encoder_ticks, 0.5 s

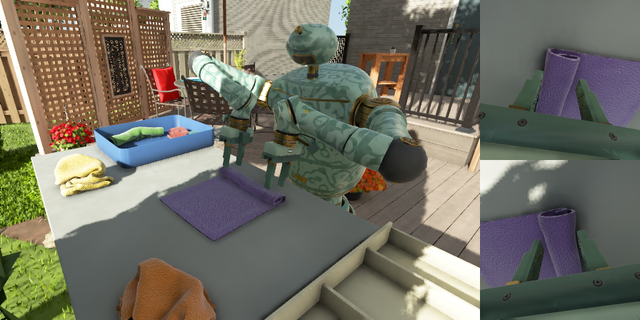R joints 137 23 -111 123 -108 83 158, 456 -65 857, 19 -1 -98, -98 -9 -19, 49. L joints 104 40 -77 132 124 -122 44, 449 129 856, 19 -3 -98, 98 3 19, 48. Torso joints 151. Base. Camera 975 620 1232, -58 -72 -39, -78 62 1
3605,2304,784,3452,824,2990,3841,49,3230,2500,1166,3553,3462,663,2552,48,151,0,0,2048

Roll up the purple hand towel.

3555,2294,752,3459,778,2960,3876,49,3158,2506,1151,3559,3384,683,2533,48,151,0,0,2048
